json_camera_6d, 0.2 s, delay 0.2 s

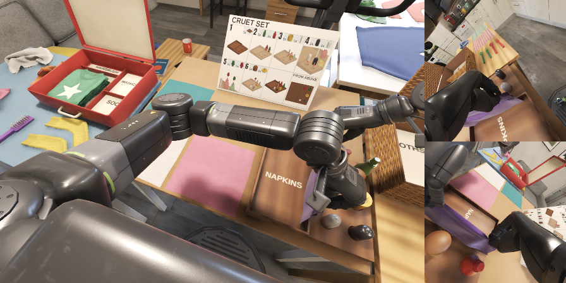R 342 1 536, 1 55 83, -93 -30 22, 0, tips 15 38 125, 22 49 125, 4 48 126, -13 47 122, -27 49 109. L 275 143 444, 2 55 83, -93 -30 22, 0, tips 14 -43 123, 22 -54 126, 4 -54 124, -13 -48 122, -28 -51 109. Base. Head 20 54. Camera 607, -2 -55 -84
{"right": {"position": [0.342, 0.001, 0.536], "rotation": [-0.370, 0.776, -0.511, -0.929, -0.301, 0.216], "gripper": 0.000, "thumb": [0.015, 0.038, 0.125], "index": [0.022, 0.049, 0.125], "middle": [0.004, 0.048, 0.126], "ring": [-0.013, 0.047, 0.122], "little": [-0.027, 0.049, 0.109]}, "left": {"position": [0.275, 0.143, 0.444], "rotation": [-0.372, 0.779, -0.505, -0.928, -0.302, 0.218], "gripper": 0.000, "thumb": [0.014, -0.043, 0.123], "index": [0.022, -0.054, 0.126], "middle": [0.004, -0.054, 0.124], "ring": [-0.013, -0.048, 0.122], "little": [-0.028, -0.051, 0.109]}, "base": [0.000, 0.000, 0.000], "head": [0.351, 0.948]}

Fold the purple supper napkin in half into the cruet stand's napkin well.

{"right": {"position": [0.332, 0.003, 0.547], "rotation": [-0.369, 0.779, -0.507, -0.929, -0.293, 0.226], "gripper": 0.000, "thumb": [0.017, 0.062, 0.116], "index": [0.020, 0.036, 0.120], "middle": [0.005, 0.041, 0.123], "ring": [-0.013, 0.048, 0.122], "little": [-0.027, 0.049, 0.109]}, "left": {"position": [0.265, 0.146, 0.455], "rotation": [-0.372, 0.781, -0.503, -0.928, -0.296, 0.227], "gripper": 0.000, "thumb": [0.017, -0.058, 0.117], "index": [0.020, -0.043, 0.121], "middle": [0.004, -0.049, 0.122], "ring": [-0.013, -0.048, 0.121], "little": [-0.028, -0.051, 0.109]}, "base": [0.000, 0.000, 0.000], "head": [0.348, 0.948]}
